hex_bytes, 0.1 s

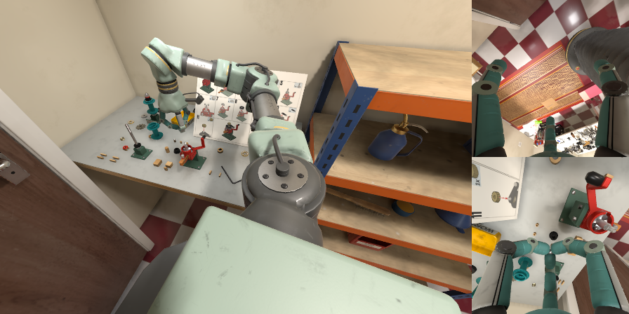R -206 391 523, -1 100 0, -47 0 -88, 4, tips 0 -10 132, 9 5 132, -9 5 132. L -413 260 -301, 0 100 0, 37 0 93, 142, tips 0 82 147, 71 -41 147, -71 -41 147. Base. Head -68 46. Camera 502, 0 72 70, 100 0 0

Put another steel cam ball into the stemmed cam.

8E38557F38077FA855FFF800800800800800800800800800800800800800800800000800800800800800800800800800800800800800800
